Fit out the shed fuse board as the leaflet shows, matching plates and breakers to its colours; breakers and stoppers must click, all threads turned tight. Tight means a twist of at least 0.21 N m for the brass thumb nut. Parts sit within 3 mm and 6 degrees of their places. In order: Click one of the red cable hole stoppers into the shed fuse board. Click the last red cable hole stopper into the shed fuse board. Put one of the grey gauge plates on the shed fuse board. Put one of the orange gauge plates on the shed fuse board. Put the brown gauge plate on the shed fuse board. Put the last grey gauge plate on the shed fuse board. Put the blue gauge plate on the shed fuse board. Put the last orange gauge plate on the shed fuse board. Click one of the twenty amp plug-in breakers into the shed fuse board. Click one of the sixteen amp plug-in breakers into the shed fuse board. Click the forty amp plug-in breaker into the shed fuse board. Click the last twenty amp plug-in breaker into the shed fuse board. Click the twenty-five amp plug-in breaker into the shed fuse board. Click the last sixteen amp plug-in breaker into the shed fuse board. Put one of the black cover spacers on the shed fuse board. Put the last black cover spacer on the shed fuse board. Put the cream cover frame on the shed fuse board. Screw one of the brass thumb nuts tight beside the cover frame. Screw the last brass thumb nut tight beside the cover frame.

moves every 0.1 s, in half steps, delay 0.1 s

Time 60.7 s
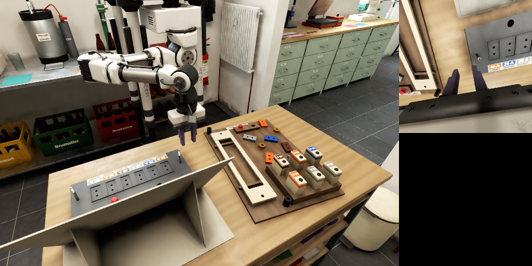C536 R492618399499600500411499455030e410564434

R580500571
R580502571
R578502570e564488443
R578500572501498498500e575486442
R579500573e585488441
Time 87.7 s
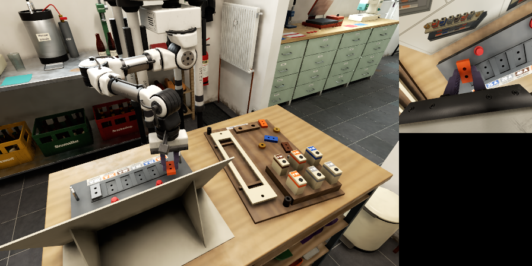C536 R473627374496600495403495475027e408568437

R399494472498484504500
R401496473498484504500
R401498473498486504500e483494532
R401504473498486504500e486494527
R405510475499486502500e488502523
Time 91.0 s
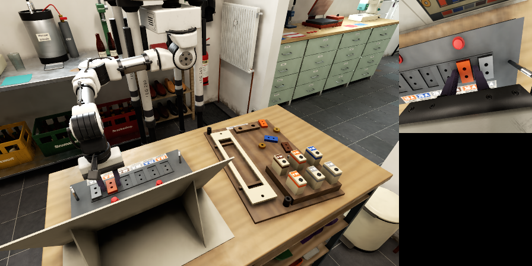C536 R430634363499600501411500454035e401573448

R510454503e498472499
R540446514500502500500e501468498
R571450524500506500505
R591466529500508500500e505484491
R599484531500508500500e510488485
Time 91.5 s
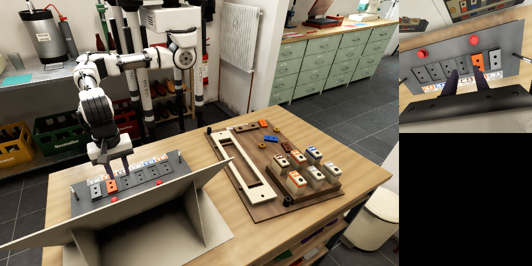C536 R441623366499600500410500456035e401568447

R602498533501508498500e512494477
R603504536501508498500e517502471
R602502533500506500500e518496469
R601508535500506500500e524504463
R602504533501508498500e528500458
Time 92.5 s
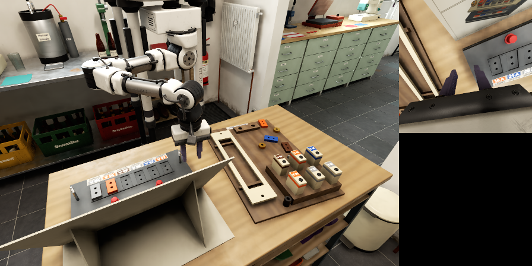C536 R496624384499600500405499470040e415567428

R601504535500506500500e566498442
R602506533500508500500e570500444
R604508534501508498500e575504447
R603506536501508498500e580506449
R601504535500508500500e588498453
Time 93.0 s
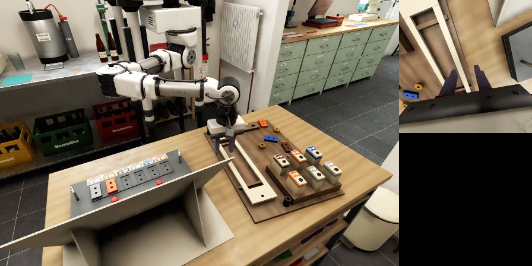C536 R524626394500600500403500477040e433566413

R601506535500508500500e592498458
R602504533501508498500
R602502533499506497500
R601506535500506500500
R601506535500508500500e601502480
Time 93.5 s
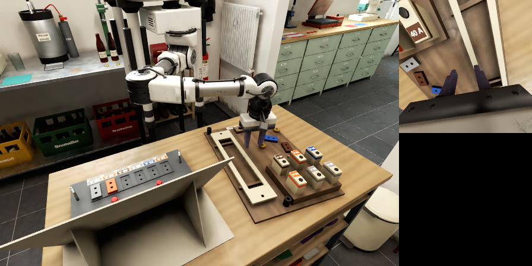C536 R551627403500600500401500484040e458567402

R601508535500508500500e601496487
R600510534498508499500
R600514534499508497500
R596520532501506498500
R573530524500504500500e575512507
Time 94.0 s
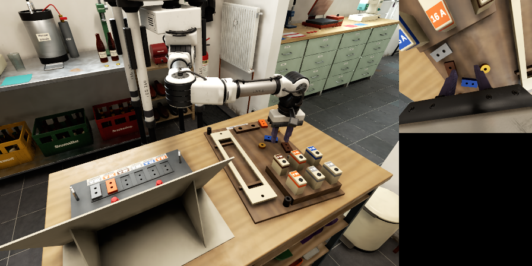C536 R581631413500600500400500492040e492569399

R544532514498504499500
R520520506
R506508501
hold
hold
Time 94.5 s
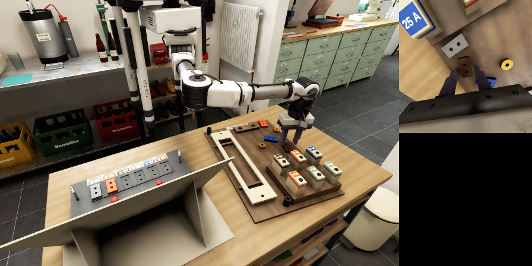C536 R587635415500600500400500494040e499571400

R498510499
R498522499500498500500
R500526500
R499522502
R499512502
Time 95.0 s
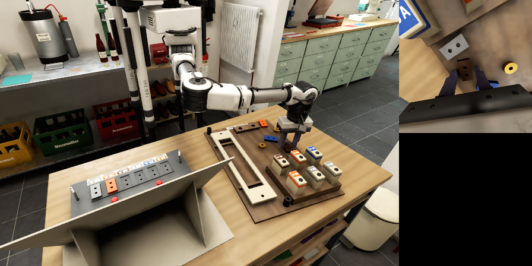C536 R587639415500600500400500493040e498573400

hold
hold
R500500500500500500460
hold
hold
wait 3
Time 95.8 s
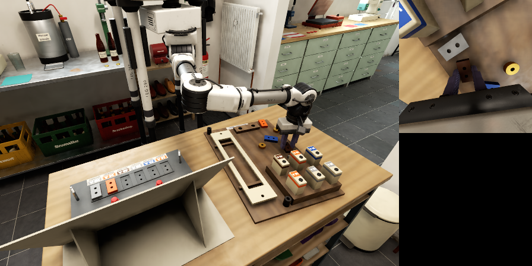C536 R587640415500600500400500493028e498574400

hold
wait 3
R496476498
R487452495
R462440487500496500500e459466492
R437438478500494500500
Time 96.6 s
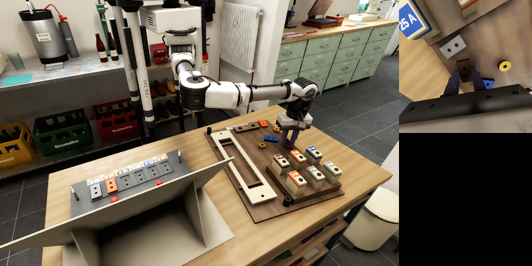C536 R585634414500600500400500492027e497572400

R417450473499494502500
R407466470499494502500e411476499
R402478467499492502500e403480504
R399484468499492502500e402486510
R399488468499492502500
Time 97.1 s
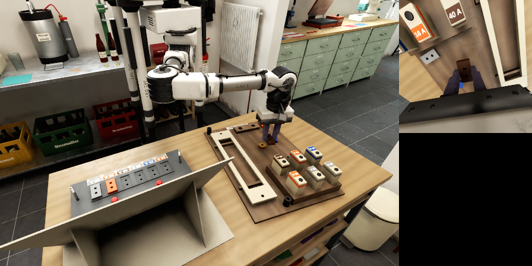C536 R561623406500600498401499486027e474565399

R399492468499492502500
R399492468499492502500e405496527
R399490468498492504500e406490532
R399490468498492504500e408494538
R400492466499492502500e414494543
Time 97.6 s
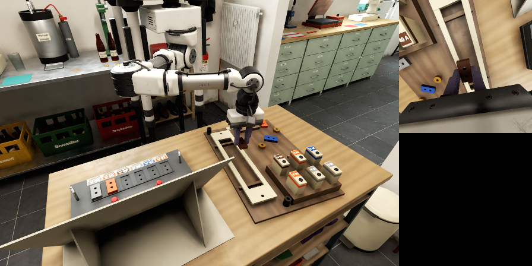C536 R534621398498600497402498478027e447563405

R399490465499492502500
R398490467499492502500
R399490468499492502500
R401490469498492504500e433496555
R399490468498494504500e439494556
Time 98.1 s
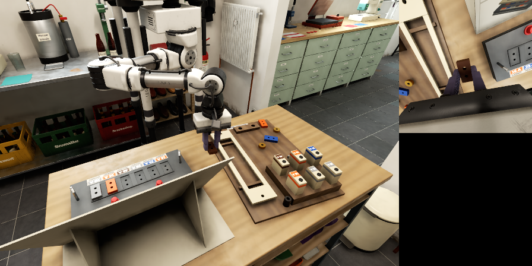C536 R507618389498600496404497471027e425563419

R399490468499494502500e443496558
R399490468499492502500e450494557
R399492468498492504500
R399490468498492504500
R399490465499492502500e465500550
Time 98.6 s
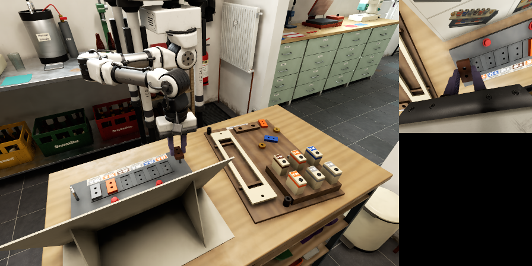C536 R480616380496600495407494464027e410563435

R400492466499492502500e468498549
R399496468498492504500e472500544
R401506469496492503500e477508540
R404520468499494502500e483510532
R415544472499494502500
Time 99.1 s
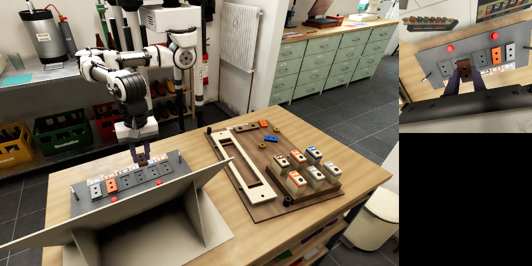C536 R453615372495600493410493457027e402563447

R432562478
R459564488499498502500
R482552495499498502500
R496530498
hold
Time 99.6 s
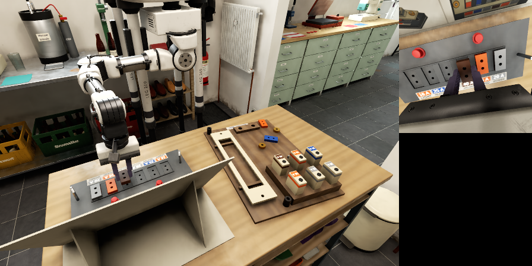C536 R440630367494600493412491454027e400572451

hold
hold
hold
R500506500
R500512500
R500514500
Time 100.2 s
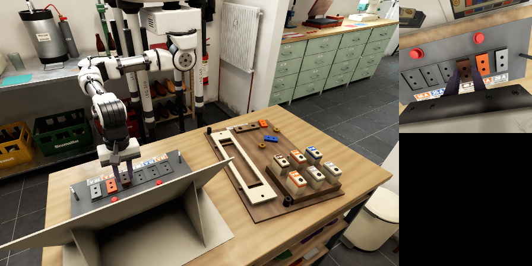C536 R440631368494600493412491454027e400573451

R500510500
R503506504
R503502508503500499500
R502504505509500496500
R499506502515500492500
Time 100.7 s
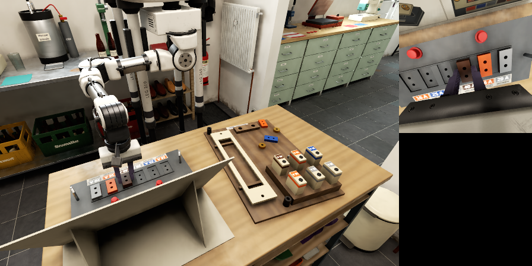C536 R440633368495600494412492454027e399574451

R500506500513500493500
R500506500506500497500
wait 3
R500500500500500500510
R500500500500500500508
hold
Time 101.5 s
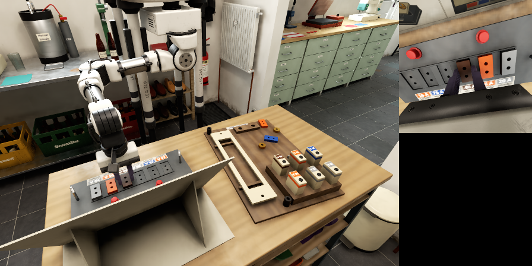C536 R440634368499600501411499454027e401575449

hold
hold
hold
hold
hold
R503476499
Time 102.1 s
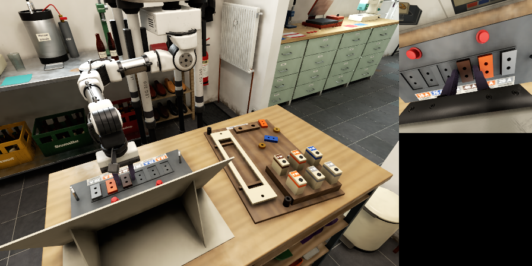C536 R440634368499600501411499454035e401575449

R512454502
R543446509
R575454516501500498531
R595470520
R602486521500502500500e520480465
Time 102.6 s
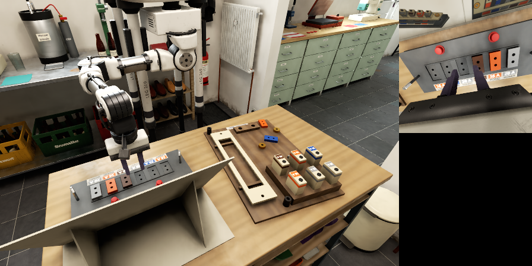C536 R452623370499600501411500454035e402571446

R605498523e526478459
R605502523
R605504523501502498500
R605506523
R605506523e547498445
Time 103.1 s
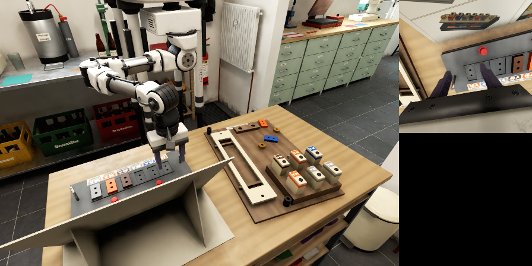C536 R480623377499600501410500456066e409569435

R605506523500500500500
R605506523500502500500
R605506523
R605506523e567500445
R605506523e570496448
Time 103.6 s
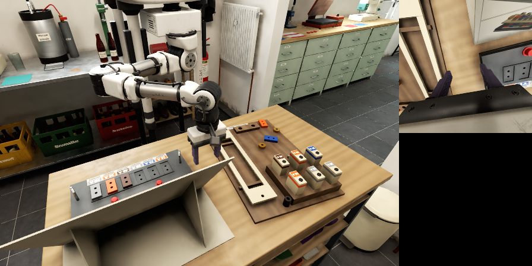C536 R508624383499600501410499456066e424569419

R605506523501502498500e578496450
R605506523
R603502522
R605504523498500499500
R605506523498502499500e596500467
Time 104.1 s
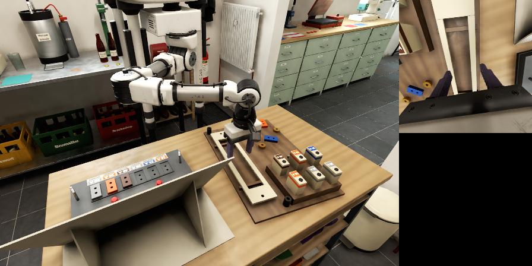C536 R537626389499600501410500457066e446569406

R605506523e598498472
R603506522e597502478
R602506524e600502485
R604508525500502500500e599504491
R605508523e603502497
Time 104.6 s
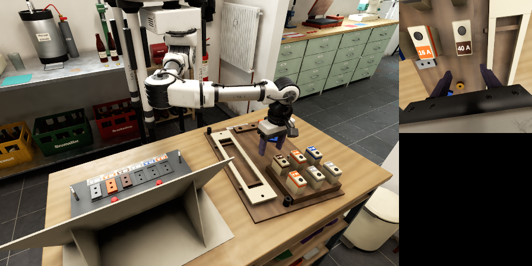C536 R565627395499600500409499458066e472569399

R603514522e600508503
R597522521499502497500e593514508
R573530516e570514509
R546534511
R521520504
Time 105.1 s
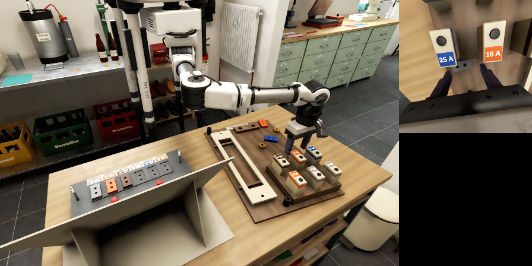C536 R590634401500600500408500460066e500573400

R506508501
hold
hold
R500512500
R500522500500498500500
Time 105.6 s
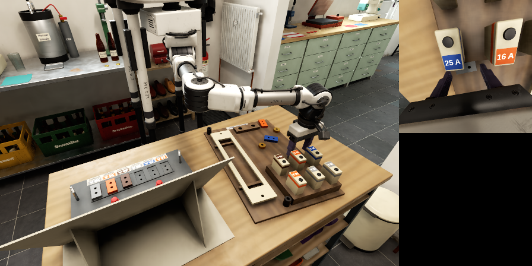C536 R591635401500600500408500460066e500573400

R500526500
R500522500
R500514500
hold
hold
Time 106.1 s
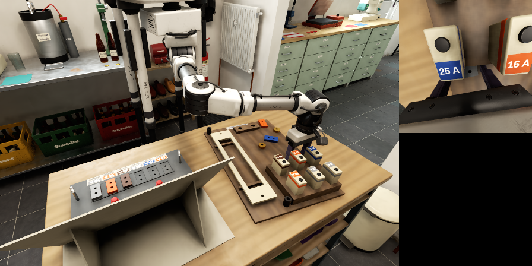C536 R591640401500600500409500459066e501576401

R500498500500500500460
R500498500500500500460
R500500500500500500460
R500500500500500500460
R500500500500500500490
R500500500500500500490
R500500500500500500490
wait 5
R494478499500502500500
